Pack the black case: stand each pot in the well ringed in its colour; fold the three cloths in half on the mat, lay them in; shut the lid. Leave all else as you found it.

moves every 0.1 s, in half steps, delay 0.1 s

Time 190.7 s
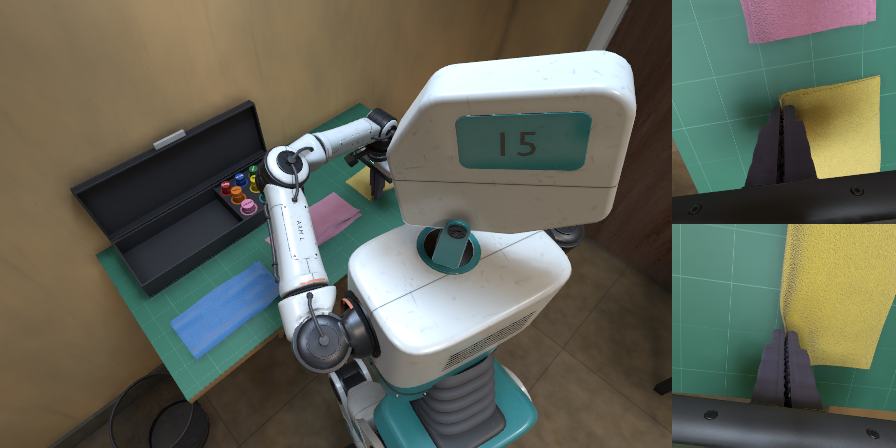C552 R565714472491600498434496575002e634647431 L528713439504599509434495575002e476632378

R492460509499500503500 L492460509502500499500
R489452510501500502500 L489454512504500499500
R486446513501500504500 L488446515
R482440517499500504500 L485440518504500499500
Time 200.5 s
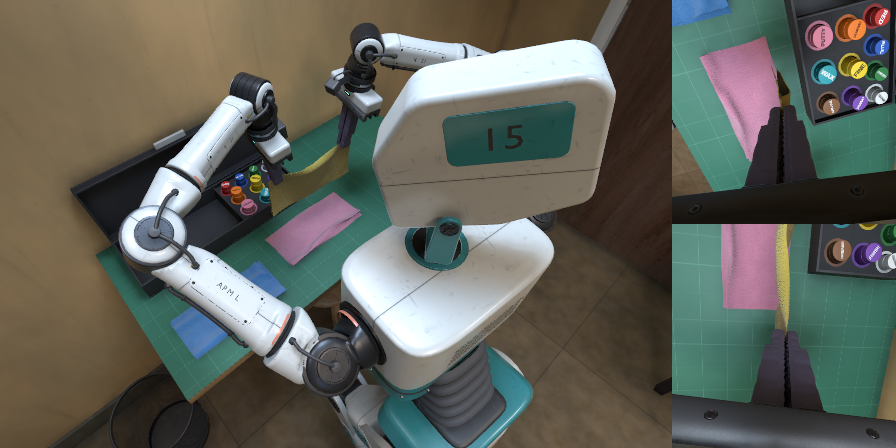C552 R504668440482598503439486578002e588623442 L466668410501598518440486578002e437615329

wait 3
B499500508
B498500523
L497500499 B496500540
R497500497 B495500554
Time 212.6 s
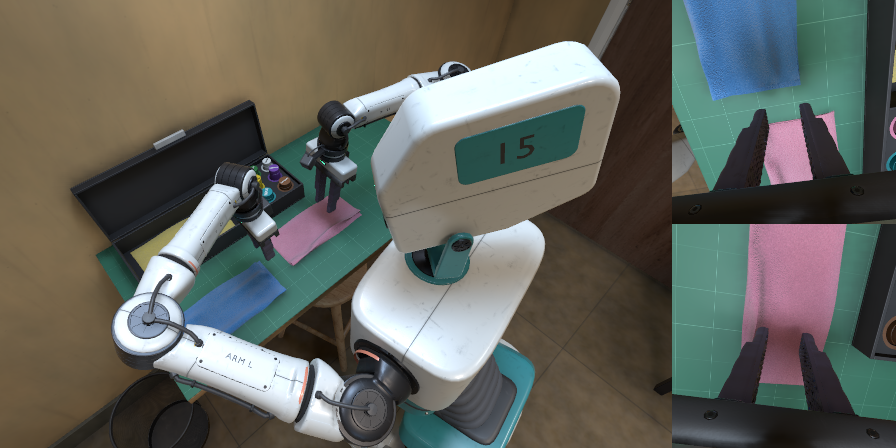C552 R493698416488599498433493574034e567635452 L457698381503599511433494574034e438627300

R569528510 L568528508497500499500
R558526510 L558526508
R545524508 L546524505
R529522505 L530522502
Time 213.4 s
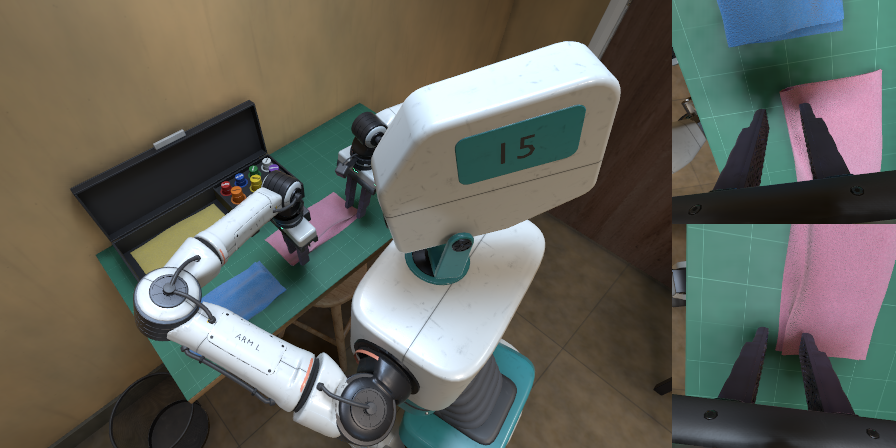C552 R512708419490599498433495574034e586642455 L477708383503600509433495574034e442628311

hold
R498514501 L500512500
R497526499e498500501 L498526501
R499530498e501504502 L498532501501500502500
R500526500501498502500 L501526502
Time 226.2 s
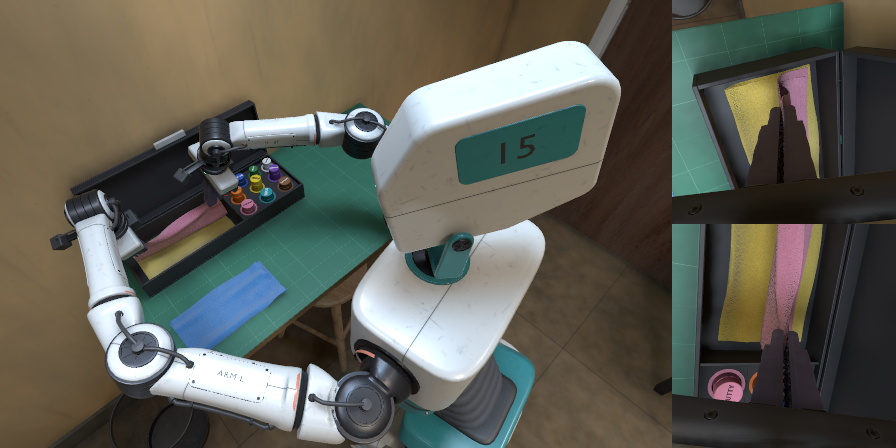C552 R418692416466592519438463569003e515637413 L383694382484592535438463569002e434639295

R466462537515500514500 L467464534515500514500
R471466533512500511500 L472468531512500511500
R477472525510500509500 L480474522510500509500
R482480517507500508500 L486480515507500508500
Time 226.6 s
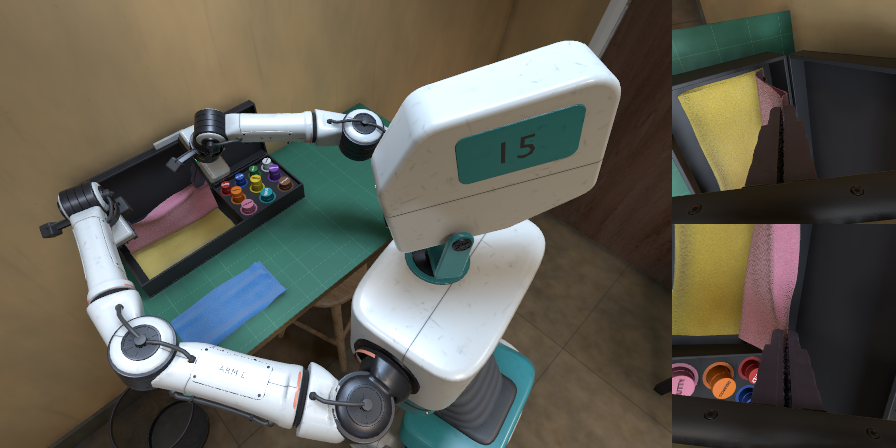C552 R410683424458586529442450564003e513635409 L376686390476586545442450564002e434638297

R492488509 L492488509
R497496503503500501500 L497496503503500501500
hold
hold
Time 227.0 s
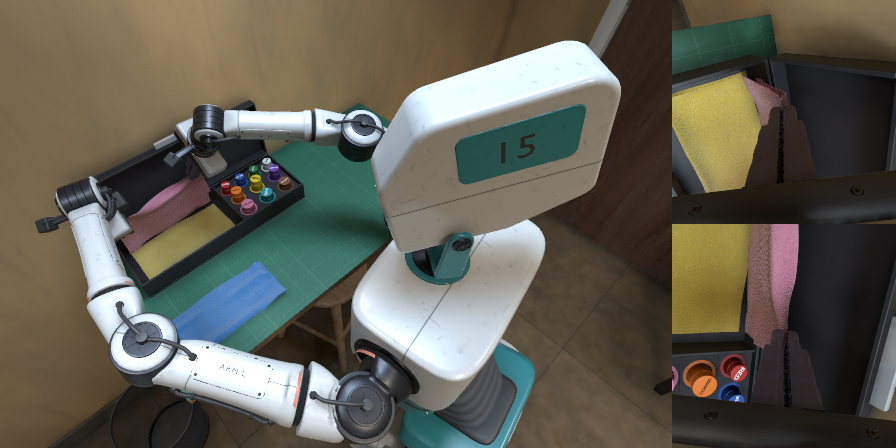C552 R408680427455583532444446562003e513635408 L374683392473583548444445562002e434638298

hold
hold
hold
R501502502
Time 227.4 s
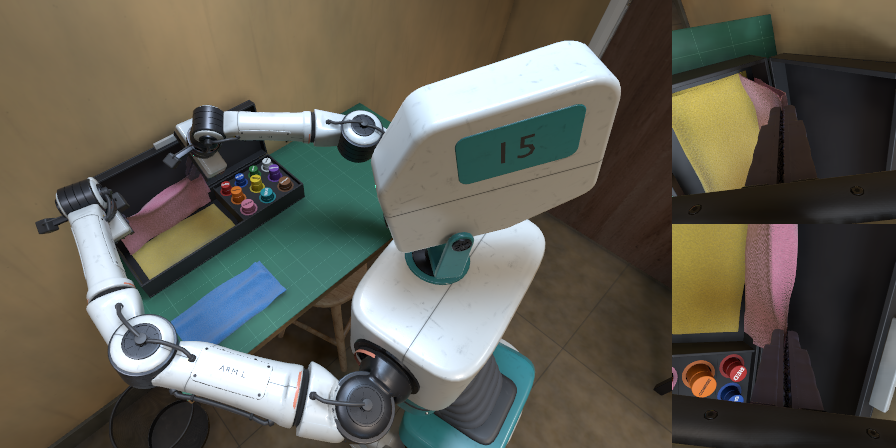C552 R408680427455583532444445562003e513635408 L374683392473583549444445562002e434638297

hold
hold
hold
hold
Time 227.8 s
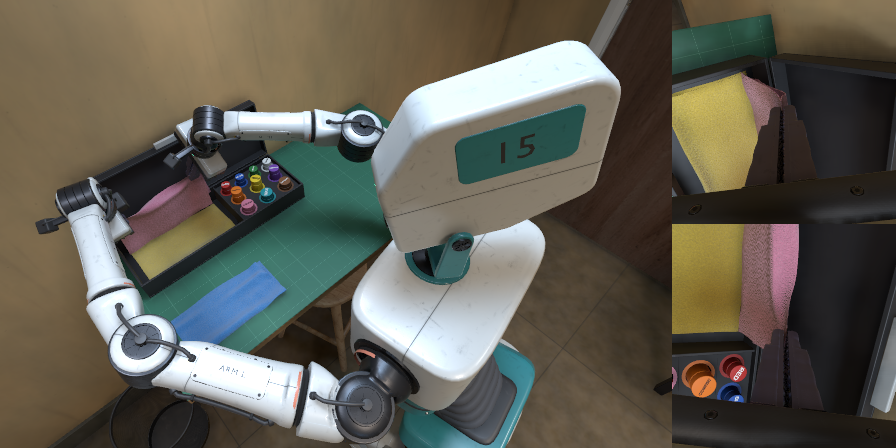C552 R408681427455583532444445562003e513635408 L374683392473583548444445562002e434638297

hold
hold
hold
hold
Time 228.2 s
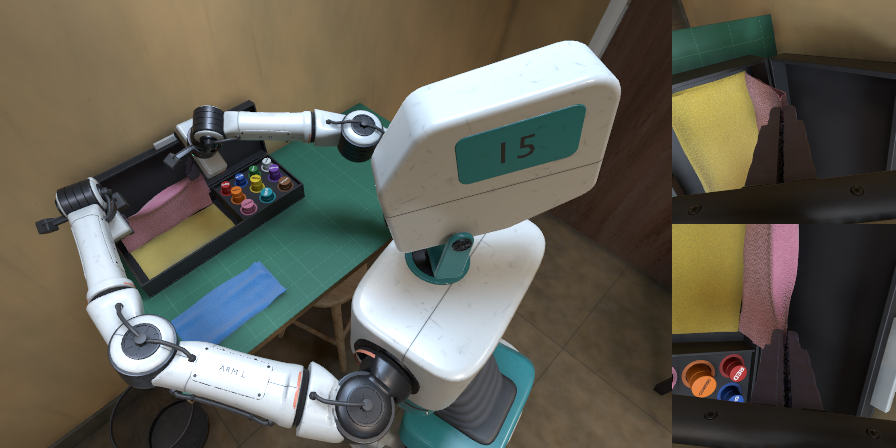C552 R408681427455583532444445562003e513635408 L374683392473583548444445562002e434638297

hold
hold
hold
hold
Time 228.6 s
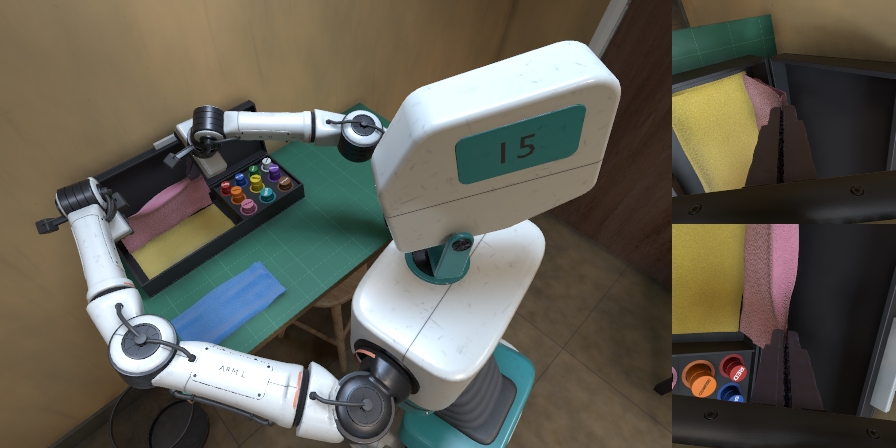C552 R408681427455583532444445562003e513635408 L374683392473583548444445562002e434638297

hold
hold
hold
hold
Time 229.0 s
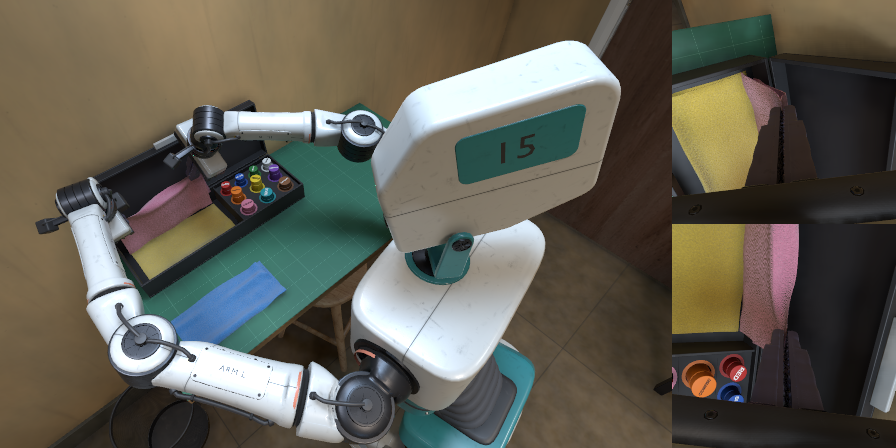C552 R408681427455583532444445562003e513635408 L374683392473583548444445562002e434638297

R501514497 L502504499
R504530494 L502506499
R506534492497500499500 L501508497497500499500
R506528492497500497500 L502510495497500497500
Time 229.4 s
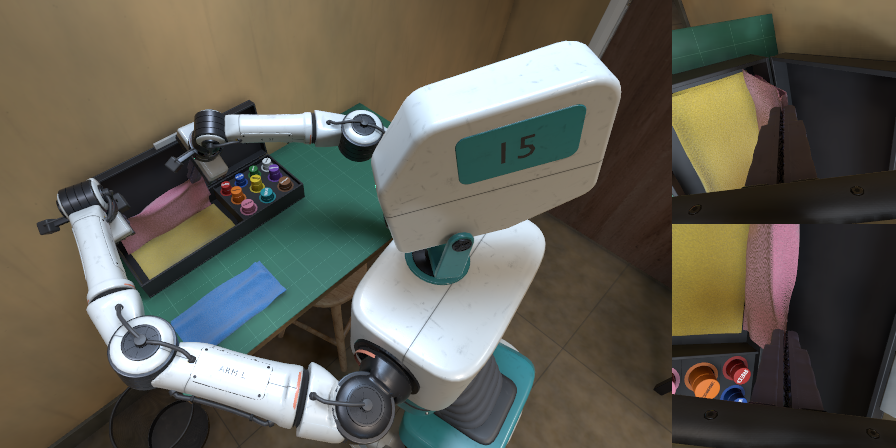C552 R408684426455583532444445562003e513636410 L375683391473583548444445562002e434638297

R509524489494500496500 L506512494496500495500
R512522485494500494500 L509514490494500494500
R516518484491500492500 L514518487491500492500
R519520481490500491500 L519522481489500493500
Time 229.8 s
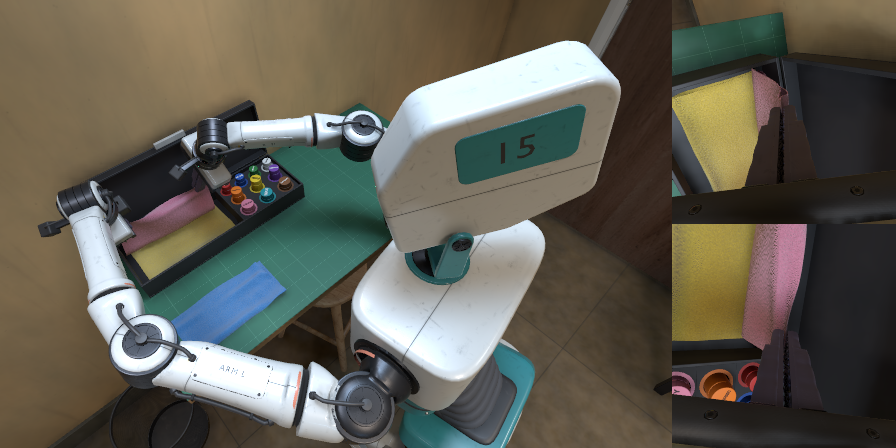C552 R410689424457585530442449564003e514638411 L375686390475585546442449564002e434639298

R520526478490500491500 L523530475490500491500
R523530473489500491500 L526536470490500491500
R524534473488500489500 L528542469488500489500
R525538475487500487500 L528544469485500488500
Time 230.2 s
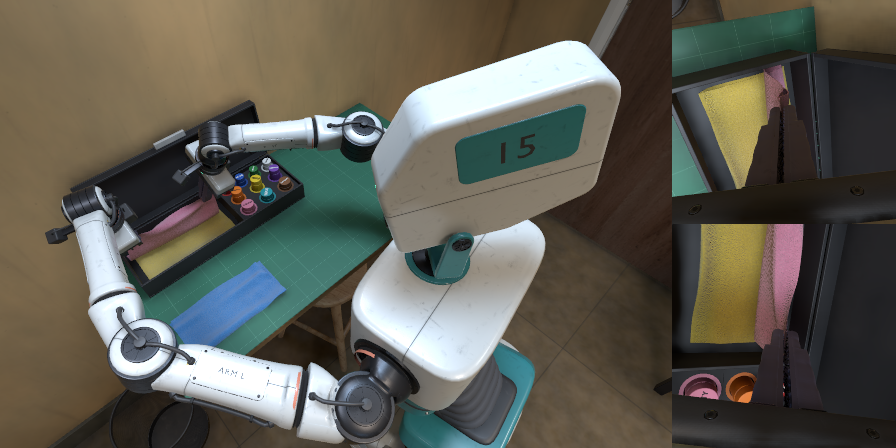C552 R415695419463590522439458568003e514639413 L381692385481590539439458567002e434640296

R525540475485500488500 L528546469485500486500
R523538475485500488500 L528546469487500486500
R522536478485500486500 L526542472487500487500
R518530479487500486500 L521540476485500488500
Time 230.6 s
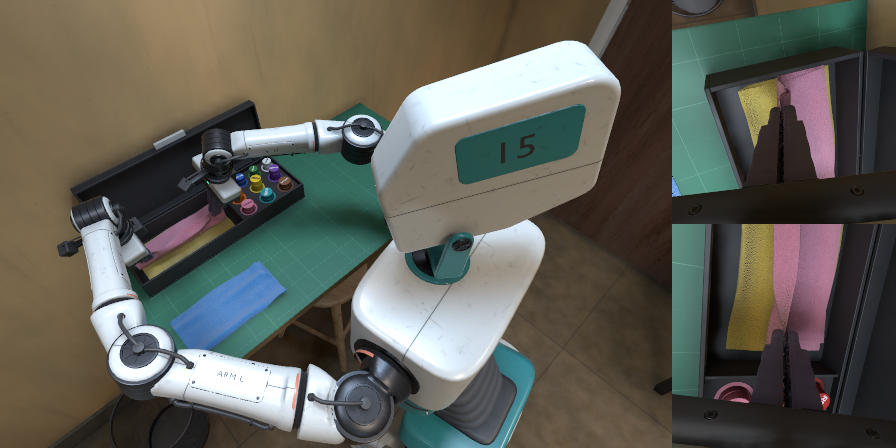C552 R420703414471595513436471571003e514643414 L387702378490595530436471571002e433642295

R513524483488500489500 L517534482485500488500
R510520486490500491500 L513526487487500487500
R508514493494500494500 L508516493490500491500
R504510494494500496500 L505510496494500496500
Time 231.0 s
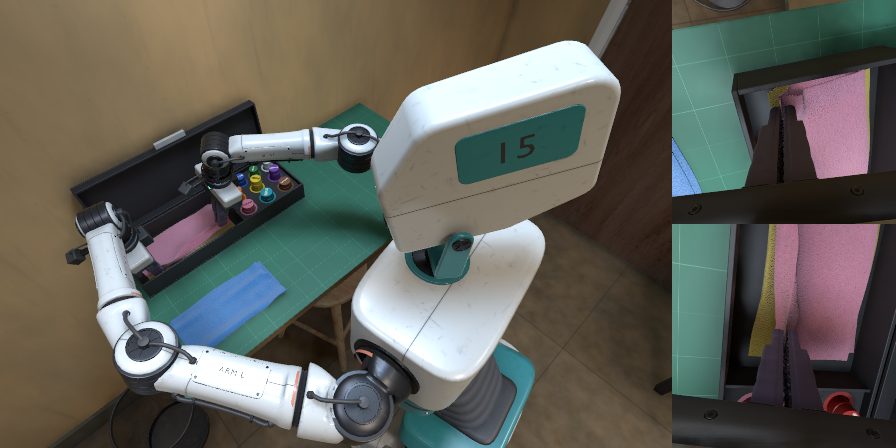C552 R423709410480598504434483573003e512646411 L390709374499598520434484573002e433645298

L501506497497500499500
L499502498
hold
hold
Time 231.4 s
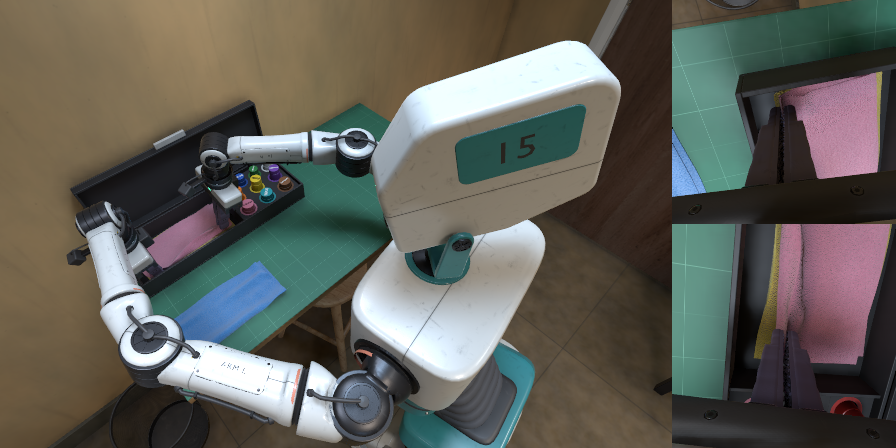C552 R424710409482598502434487574003e511647409 L391711373501598517433488574002e434645300

hold
hold
R505498496
R509498490
R513500487497500499500
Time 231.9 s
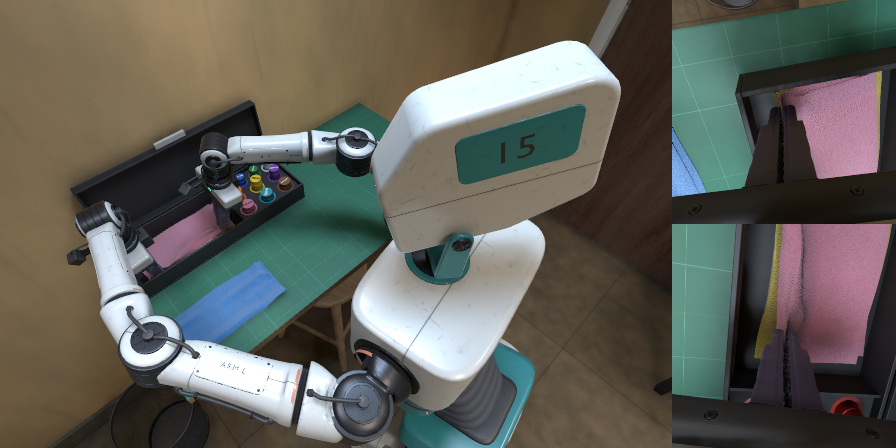C552 R424710409482598502434486574003e511647410 L391711373501598518433487574002e434645300

R513502487497500499513 L500500500500500500514
R508502493499500498500
hold
hold
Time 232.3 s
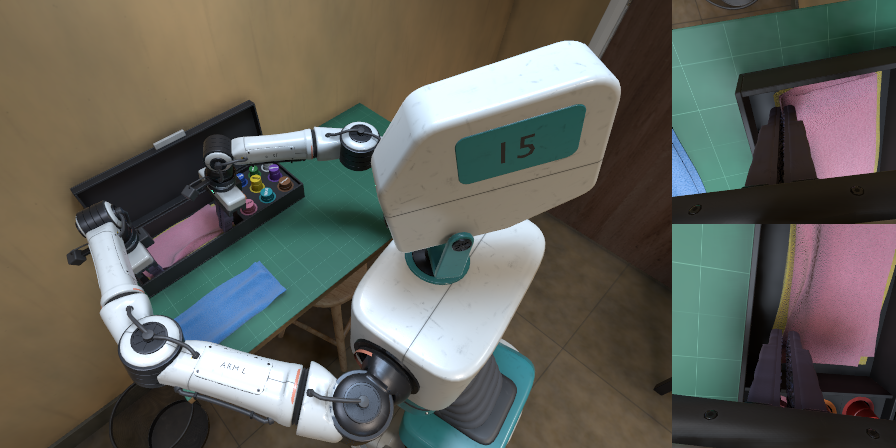C552 R426710407482598501434487574016e513646413 L391711374501598518433487574002e434645300

hold
hold
R500498500
R500494500 L500494500
R499488498 L500488500
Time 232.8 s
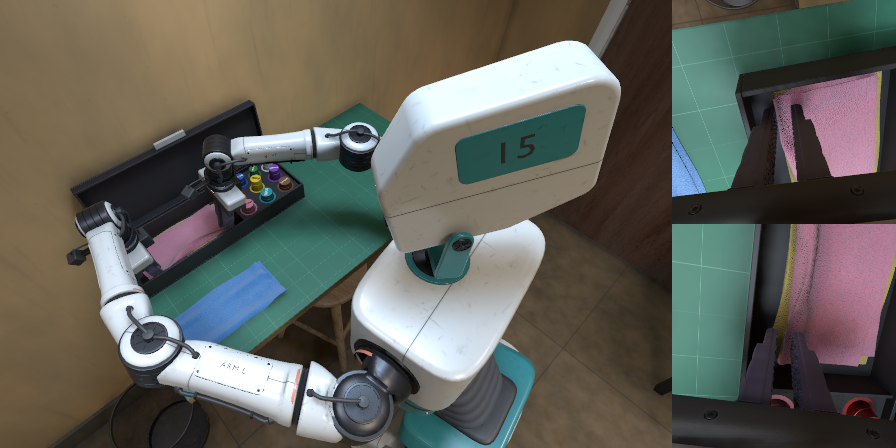C552 R426710407483599501434488574016e513646413 L391711373501598518433487574016e434645300

R499480498 L500478500
R502472499 L502470499
R503460497 L504456499
R503448497 L503446497
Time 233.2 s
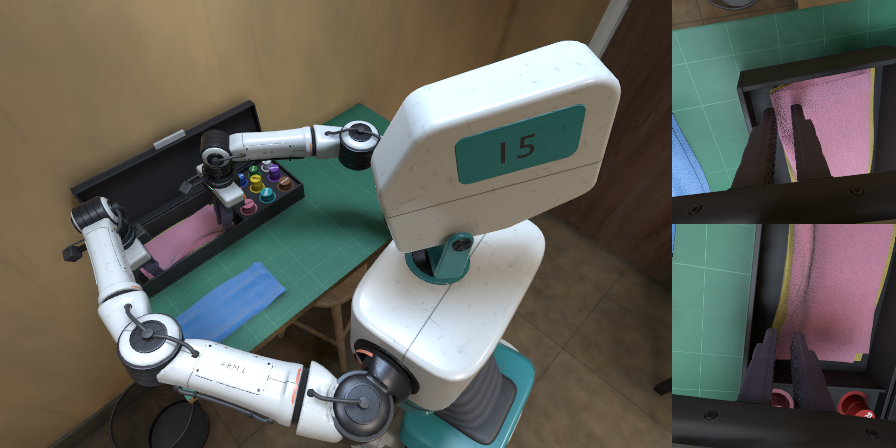C552 R426706406483599501434488574016e513644412 L391707373501598518433487574016e434643300

R503440497 L505438496
R503440497 L503436497
R501462497 L502458499
R500488500
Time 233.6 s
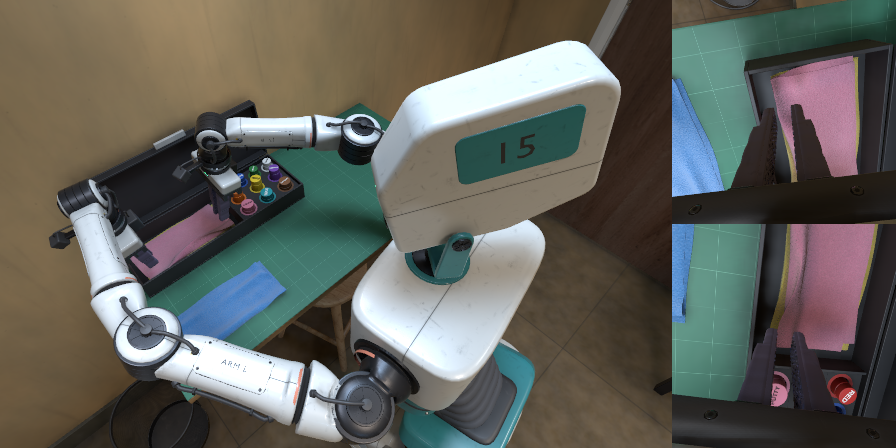C552 R427693406483598501434488574016e513638410 L392694373501598518433487573016e435638301

hold
R500500500 L499502498
hold
hold
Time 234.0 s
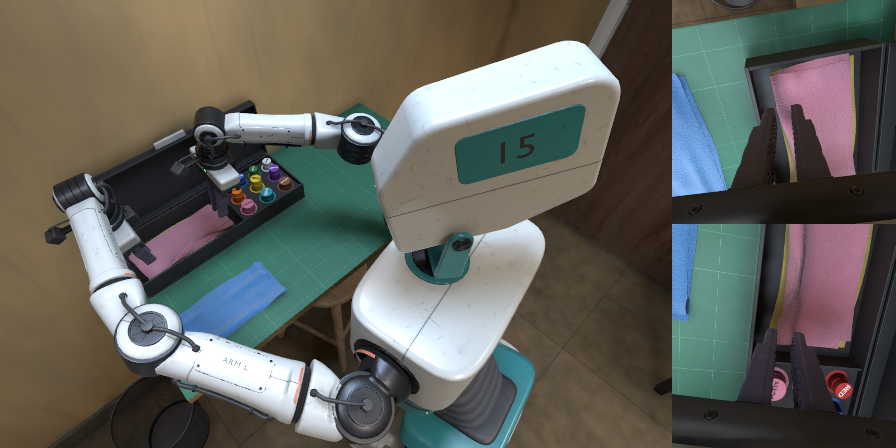C552 R427692406483599501434488574016e513638409 L392692373501598518433487574016e435637301

hold
R492502509506500506500
R484506516512500511500
R477516527515500514500
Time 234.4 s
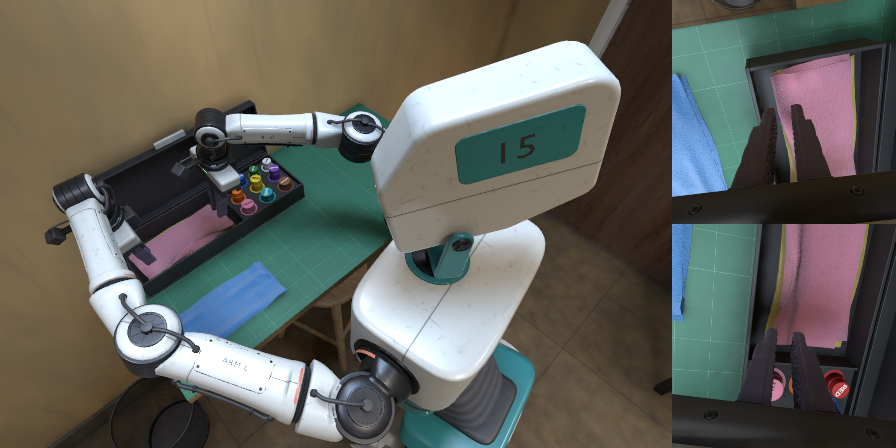C552 R426692407480598504434483573016e513637410 L392692373501598518433487574016e435637301

R469526534516500516500
R465538539516500516500
R465548539515500514500
R471554531513500513500
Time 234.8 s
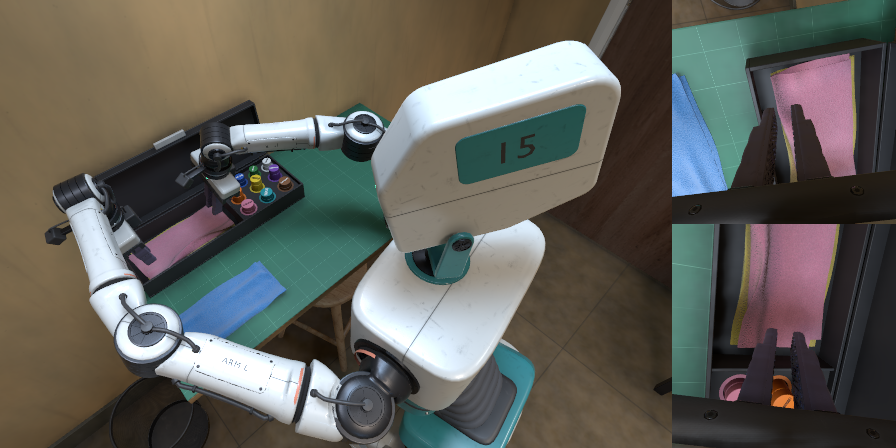C552 R419699414470594516437468570016e514640414 L392692373501598518433487574016e435637301

R478554522510500509500
R486544515506500506500
R492534509
R497522503
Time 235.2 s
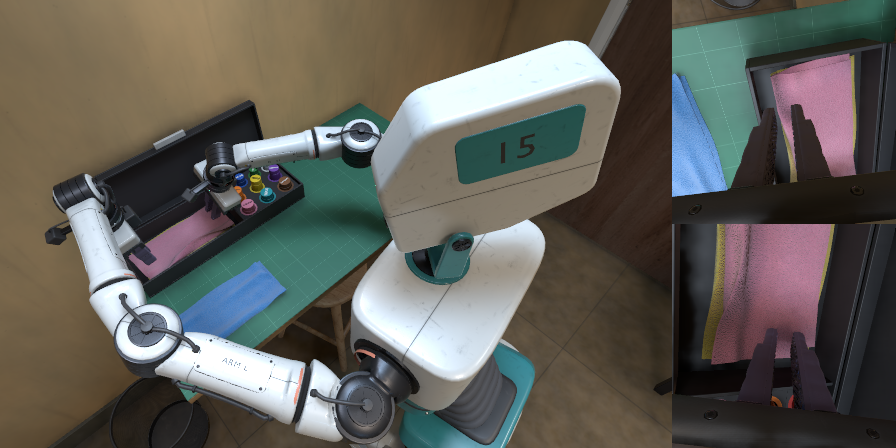C552 R415709419464591521439460568016e514646415 L392692373501598518433487574016e435637301

R498514501
R498508501
R494508502
R493508504
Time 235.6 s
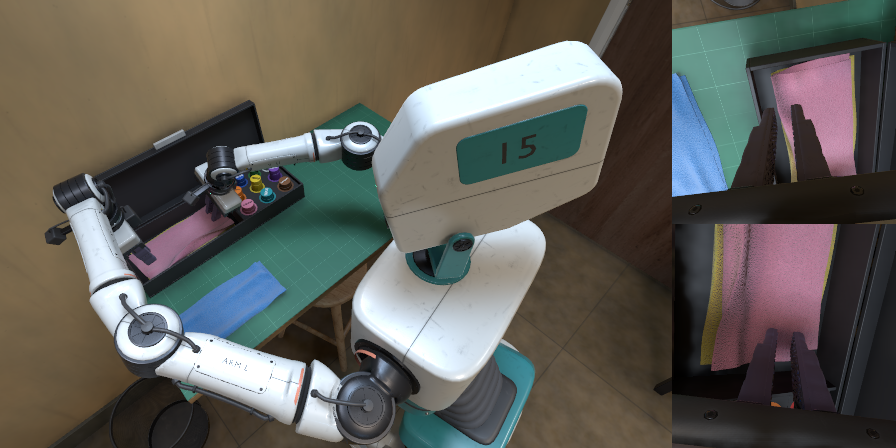C552 R415711419464591521439460568015e514647415 L392692372501598518433487574016e435637301

R491508505
R490508508
R489508506
R489508506
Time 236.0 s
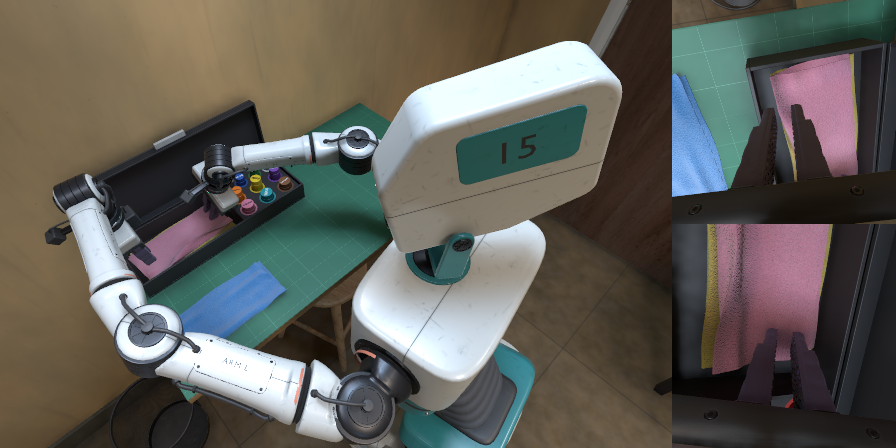C552 R413711420464591521439460568015e512648412 L392692372501598518433487574016e435637301

R491508505
hold
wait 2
R498508501
R498508501500500500500
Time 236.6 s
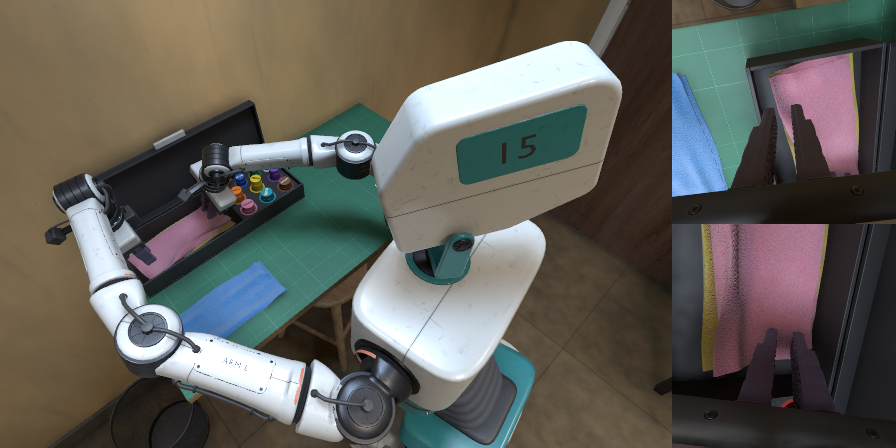C552 R412711421464591522439460568015e511649409 L392692373501598518433487574016e435637301

R500508500
R501508497
R505506496
R509506495
